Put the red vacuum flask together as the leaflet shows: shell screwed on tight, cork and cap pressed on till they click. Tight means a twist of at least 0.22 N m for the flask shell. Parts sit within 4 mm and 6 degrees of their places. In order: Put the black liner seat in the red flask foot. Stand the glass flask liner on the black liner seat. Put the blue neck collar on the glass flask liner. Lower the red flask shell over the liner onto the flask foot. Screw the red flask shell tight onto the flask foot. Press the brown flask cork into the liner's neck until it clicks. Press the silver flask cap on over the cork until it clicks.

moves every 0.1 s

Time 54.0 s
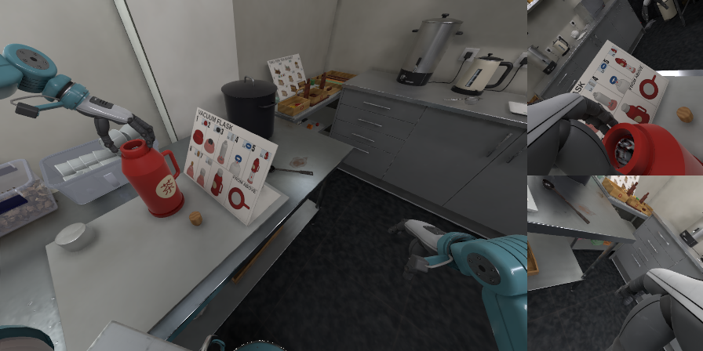C543 R582614302500600500525500597096t515488623i521606624m504606625e592606221 L401573360499600499410499457077t516498624i521406625m504406625e374524282 E514543

L502500500501452499500i500501500m500501500
L502500500501453499500i500504500m500504500
L502500501500454499500t500499500i500505500m500504500
L501499502500453500500m500503500
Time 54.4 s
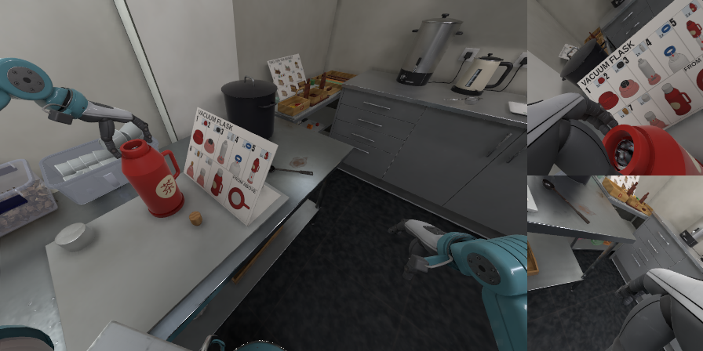C543 R582614302500600500525500597096t515488623i521606624m504606625e592606221 L402573360500600500458500409074t515498624i521408625m504408625e367533272 E514543

L501499501500451500500
L500499501501450500500
L499499501501450500500
L500500501500448499500
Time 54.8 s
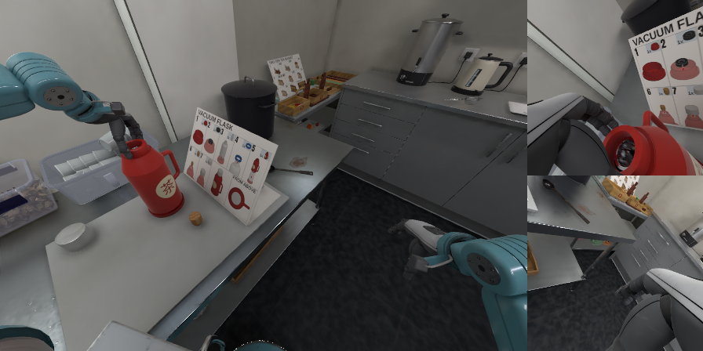C543 R582614302500600500525500597096t515488623i521606624m504606625e592606221 L402573360500600500520500402073t515497624i521410625m504410625e370522274 E514543

L501500502500445499500
L501500502500444500500
L500500501500445500500
L500500501501445500500
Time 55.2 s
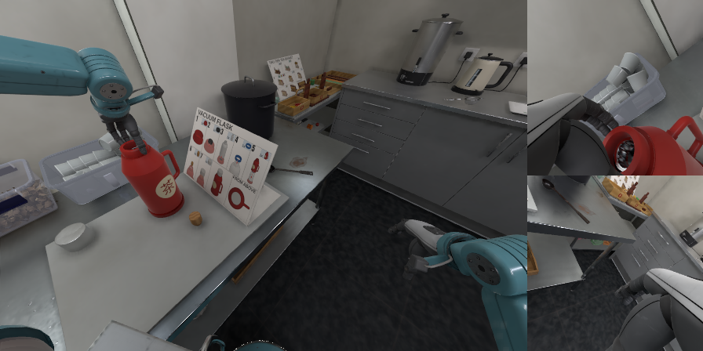C543 R582614302500600500525500597096t515488623i521606624m504606625e592606221 L401573361500600500590500456073t515497624i521410625m504410625e387505289 E514543

L500500501501445500500
L500500501500445500500
L499500501500445500500
L499500501500451500500
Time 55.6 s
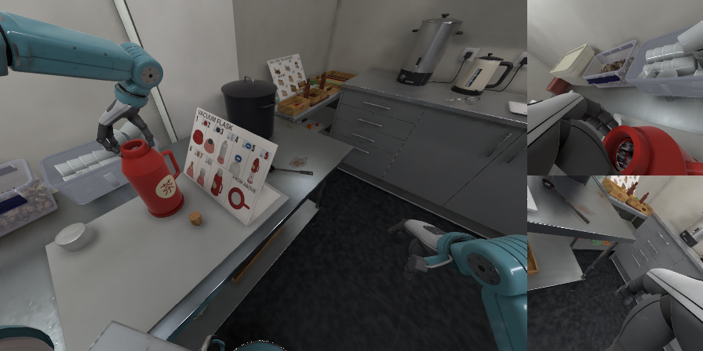C543 R582614302500600500525500597096t515488623i521606624m504606625e592606221 L401573361500600500593500537073t515497624i521410625m504410625e404506303 E514543

L499500501500459500500
L500500500500474500500
L500500500500490500500
hold
